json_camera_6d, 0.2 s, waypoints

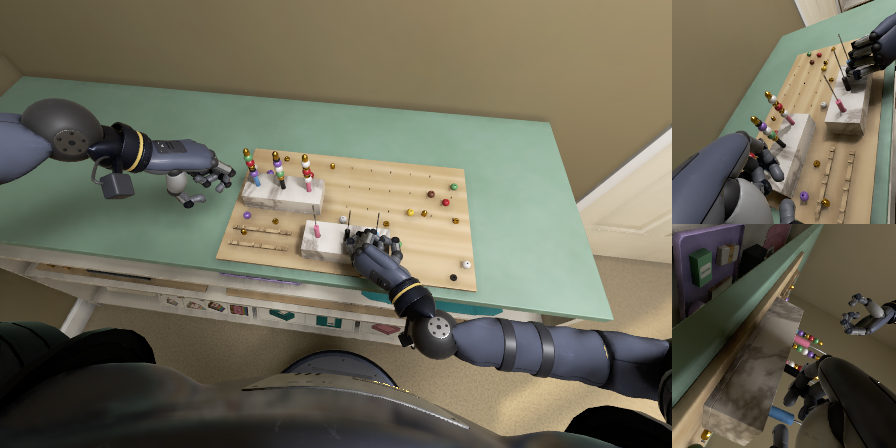R 79 17 601, 16 -73 66, -98 -18 4, 11, tips 17 28 106, 18 64 107, 7 44 66, -10 41 59, -22 40 53. L -227 -50 547, 4 55 83, -79 52 -31, 10, tips 18 -29 106, 18 -65 108, 7 -44 74, -10 -40 66, -21 -39 60. Base. Head 8 60. Camera 609, 0 -50 -86
{"right": {"position": [0.079, 0.017, 0.601], "rotation": [-0.086, 0.660, 0.746, -0.984, -0.176, 0.041], "gripper": 0.011, "thumb": [0.017, 0.028, 0.106], "index": [0.018, 0.064, 0.107], "middle": [0.007, 0.044, 0.066], "ring": [-0.010, 0.041, 0.059], "little": [-0.022, 0.040, 0.053]}, "left": {"position": [-0.227, -0.050, 0.547], "rotation": [0.606, 0.650, -0.459, -0.794, 0.525, -0.306], "gripper": 0.010, "thumb": [0.018, -0.029, 0.106], "index": [0.018, -0.065, 0.108], "middle": [0.007, -0.044, 0.074], "ring": [-0.010, -0.040, 0.066], "little": [-0.021, -0.039, 0.060]}, "base": [0.000, 0.000, 0.000], "head": [0.143, 1.044]}

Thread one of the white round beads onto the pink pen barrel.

{"right": {"position": [0.080, 0.017, 0.601], "rotation": [-0.078, 0.660, 0.747, -0.984, -0.172, 0.050], "gripper": 0.010, "thumb": [0.017, 0.029, 0.106], "index": [0.018, 0.065, 0.108], "middle": [0.007, 0.044, 0.072], "ring": [-0.010, 0.041, 0.063], "little": [-0.022, 0.039, 0.058]}, "left": {"position": [-0.227, -0.050, 0.547], "rotation": [0.606, 0.650, -0.459, -0.794, 0.524, -0.306], "gripper": 0.010, "thumb": [0.017, -0.029, 0.106], "index": [0.017, -0.065, 0.108], "middle": [0.007, -0.044, 0.074], "ring": [-0.010, -0.040, 0.065], "little": [-0.021, -0.039, 0.060]}, "base": [0.000, 0.000, 0.000], "head": [0.143, 1.044]}
